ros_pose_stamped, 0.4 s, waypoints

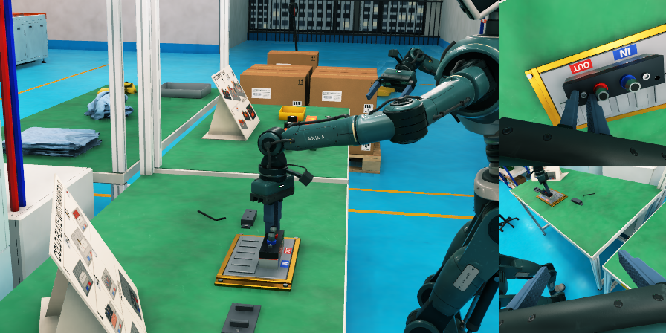R 365 -287 270, 29 77 -57, 94 -35 0, 110. L 447 538 71, -1 -1 -100, 28 96 -1, 14. Base. Camera -86 1964 626, 37 -89 -26, -92 -39 2
right_pose: {position: {x: 0.3649, y: -0.2870, z: 0.2699}, orientation: {x: -0.729, y: -0.504, z: -0.381, w: 0.264}}
right_gripper: {position: 0.1100}
left_pose: {position: {x: 0.4471, y: 0.5380, z: 0.0707}, orientation: {x: -0.143, y: -0.990, z: 0.004, w: 0.003}}
left_gripper: {position: 0.0144}
base: {forward: 0.0000, left: 0.0000, turn_left: 0.000}

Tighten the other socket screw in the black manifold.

right_pose: {position: {x: 0.3649, y: -0.2870, z: 0.2707}, orientation: {x: -0.729, y: -0.504, z: -0.381, w: 0.264}}
left_pose: {position: {x: 0.4442, y: 0.5346, z: 0.0707}, orientation: {x: -0.377, y: -0.926, z: 0.003, w: 0.004}}
left_gripper: {position: 0.0004}
base: {forward: -0.0002, left: 0.0008, turn_left: -0.001}
